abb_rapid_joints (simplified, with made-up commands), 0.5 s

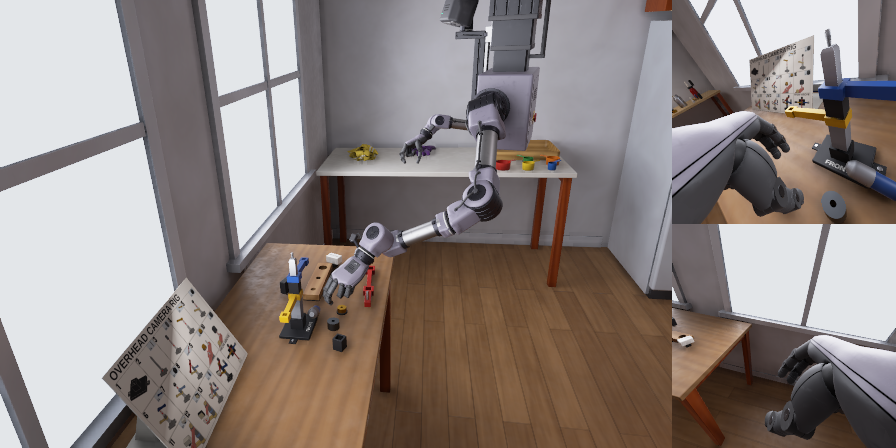R joints -5 56 116 74 -58 18, 460 -352 299, -8 46 -88, 99 17 0, 48, tips 15 16 124, 23 78 126, 5 79 125, -11 40 66, -27 38 59. L joints -22 52 81 5 -41 101, 372 692 146, 28 0 -96, -32 -94 -10, 51, tips 15 -14 124, 23 -80 125, 5 -80 126, -11 -40 66, -27 -37 59. Torso joints 654. Base. Camera -196 1803 897, 42 -83 -38, -90 -43 -5
T_ROB_R: MoveAbsJ [-4.5,56.4,116.1,74.0,-57.7,18.2], v10, fine, tool0;
T_ROB_R: g_MoveTo 47.8;
T_ROB_R: Set_thumb [15.0,15.6,124.4];
T_ROB_R: Set_index [23.3,78.1,125.7];
T_ROB_R: Set_middle [5.0,78.6,125.2];
T_ROB_R: Set_ring [-11.3,40.2,66.1];
T_ROB_R: Set_little [-27.0,37.5,59.4];
T_ROB_L: MoveAbsJ [-21.6,52.4,81.3,4.6,-40.8,101.2], v10, fine, tool0;
T_ROB_L: g_MoveTo 50.9;
T_ROB_L: Set_thumb [15.1,-14.0,124.5];
T_ROB_L: Set_index [23.5,-79.8,125.2];
T_ROB_L: Set_middle [5.0,-79.9,125.6];
T_ROB_L: Set_ring [-11.3,-39.9,66.0];
T_ROB_L: Set_little [-27.0,-37.5,59.2];
Set_torso [654.4];
Set_base [0.0,0.0,0.0];

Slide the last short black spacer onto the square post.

T_ROB_R: MoveAbsJ [-4.5,56.3,116.2,74.0,-57.7,18.2], v10, fine, tool0;
T_ROB_R: g_MoveTo 47.9;
T_ROB_R: Set_thumb [15.1,15.5,124.4];
T_ROB_R: Set_index [23.8,78.1,125.7];
T_ROB_R: Set_ring [-11.4,40.3,65.6];
T_ROB_R: Set_little [-27.4,37.9,59.0];
T_ROB_L: MoveAbsJ [-17.6,47.1,61.5,3.9,-26.3,112.0], v200, fine, tool0;
T_ROB_L: g_MoveTo 50.7;
T_ROB_L: Set_thumb [15.1,-13.7,124.5];
T_ROB_L: Set_index [23.6,-80.0,125.2];
T_ROB_L: Set_ring [-11.3,-39.9,66.1];
T_ROB_L: Set_little [-27.1,-37.7,59.1];
